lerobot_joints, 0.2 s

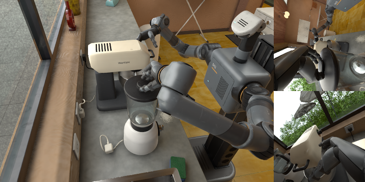R joints 4 58 35 115 -81 71 -123, 467 -266 289, 18 90 -39, 97 -23 -7, 96, tips 17 -13 122, 29 106 123, 6 107 125, -18 107 121. L joints 86 77 -54 74 -36 80 82, 566 177 384, 54 -35 -77, 40 91 -14, 41, tips 13 -21 123, 26 -79 125, 6 -76 125, -14 -43 56. Torso joints 583. Camera 694 694 829, -14 -73 -67, -98 18 1
{"right_j1.pos": 3.8, "right_j2.pos": 58.0, "right_j3.pos": 34.6, "right_j4.pos": 114.9, "right_j5.pos": -80.9, "right_j6.pos": 71.4, "right_j7.pos": -123.1, "right_grip.pos": 100, "right_thumb_x.pos": 16.8, "right_thumb_y.pos": -12.7, "right_thumb_z.pos": 121.9, "right_index_x.pos": 29.1, "right_index_y.pos": 106.0, "right_index_z.pos": 123.5, "right_middle_x.pos": 5.6, "right_middle_y.pos": 107.0, "right_middle_z.pos": 124.6, "right_ring_x.pos": -18.0, "right_ring_y.pos": 106.8, "right_ring_z.pos": 121.1, "left_j1.pos": 85.8, "left_j2.pos": 77.2, "left_j3.pos": -53.7, "left_j4.pos": 74.1, "left_j5.pos": -36.3, "left_j6.pos": 80.2, "left_j7.pos": 82.2, "left_grip.pos": 42, "left_thumb_x.pos": 12.7, "left_thumb_y.pos": -20.6, "left_thumb_z.pos": 122.8, "left_index_x.pos": 26.5, "left_index_y.pos": -78.8, "left_index_z.pos": 124.6, "left_middle_x.pos": 5.6, "left_middle_y.pos": -76.5, "left_middle_z.pos": 125.2, "left_ring_x.pos": -13.6, "left_ring_y.pos": -43.0, "left_ring_z.pos": 56.5, "t1.pos": 583.1}

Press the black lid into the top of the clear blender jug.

{"right_j1.pos": 3.9, "right_j2.pos": 58.2, "right_j3.pos": 34.7, "right_j4.pos": 114.8, "right_j5.pos": -80.8, "right_j6.pos": 71.5, "right_j7.pos": -123.0, "right_grip.pos": 100, "right_thumb_x.pos": 16.8, "right_thumb_y.pos": -12.7, "right_thumb_z.pos": 121.9, "right_index_x.pos": 29.1, "right_index_y.pos": 105.9, "right_index_z.pos": 123.5, "right_middle_x.pos": 5.6, "right_middle_y.pos": 107.0, "right_middle_z.pos": 124.6, "right_ring_x.pos": -18.0, "right_ring_y.pos": 106.8, "right_ring_z.pos": 121.1, "left_j1.pos": 86.3, "left_j2.pos": 76.9, "left_j3.pos": -53.6, "left_j4.pos": 73.9, "left_j5.pos": -36.9, "left_j6.pos": 80.6, "left_j7.pos": 82.5, "left_grip.pos": 27, "left_thumb_x.pos": 22.0, "left_thumb_y.pos": -65.4, "left_thumb_z.pos": 103.9, "left_index_x.pos": 24.4, "left_index_y.pos": -50.7, "left_index_z.pos": 117.6, "left_middle_x.pos": 5.6, "left_middle_y.pos": -52.3, "left_middle_z.pos": 115.1, "left_ring_x.pos": -13.4, "left_ring_y.pos": -43.5, "left_ring_z.pos": 55.8, "t1.pos": 581.8}
